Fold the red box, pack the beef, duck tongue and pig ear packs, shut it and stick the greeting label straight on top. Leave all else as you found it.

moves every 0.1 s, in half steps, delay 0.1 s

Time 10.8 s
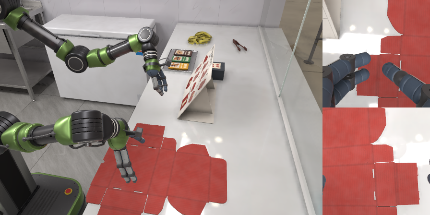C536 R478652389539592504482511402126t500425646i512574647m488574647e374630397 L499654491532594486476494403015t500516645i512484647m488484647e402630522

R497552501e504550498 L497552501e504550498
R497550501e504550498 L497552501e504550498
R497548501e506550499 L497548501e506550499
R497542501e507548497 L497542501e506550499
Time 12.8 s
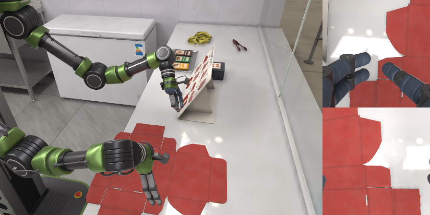C536 R495666382539592504482511402126t500425646i512574647m488574647e391645390 L516668483532594486475494403015t500516645i512484647m488484647e419644515

hold
hold
hold
hold
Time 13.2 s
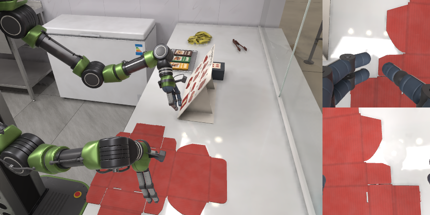C536 R494666382539592503482511402126t500425646i512574647m488574647e391644390 L516668484532594486475494403015t500516645i512484647m488484647e420644515

hold
hold
hold
hold
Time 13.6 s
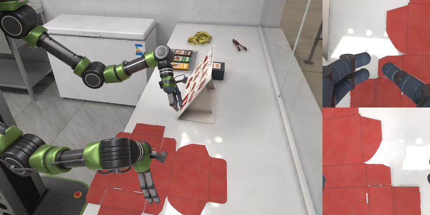C536 R494666382539592503482511402126t500425646i512574647m488574647e391644390 L515668484532594486475494403015t500516645i512484647m488484647e420644515

hold
hold
R493518503 L492518502
R487540505 L487540505
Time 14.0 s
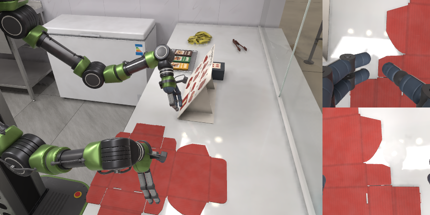C536 R494666382539592503482511402126t500425646i512574647m488574647e391644390 L516668484532594486475494403015t500516645i512484647m488484647e420644515

R479578510 L477576509499500497500
R473606511 L473604511
R468628515 L468626512498500496500
R468634515 L467634514
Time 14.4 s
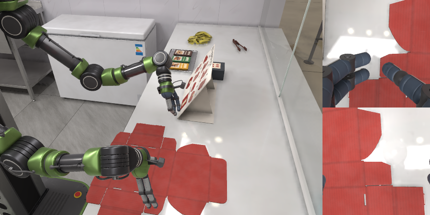C536 R491678384539592503482511402126t500425646i512574647m488574647e385650392 L513680485533593486475494403015t500516645i512484647m488484647e413650516

R468632515 L467632514499500494500
R469622513500498500500 L468622512
R476598510 L476598508
R481574507 L481572507
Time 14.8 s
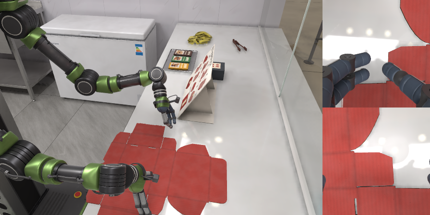C536 R487699386539592504482511402126t500425646i512574647m488574647e379656394 L508701487535593485475494403015t500516645i512484647m488484647e406657517

R479546505 L479544505
R471528507 L471526507
R454512510 L457512510
R441504513 L444504511
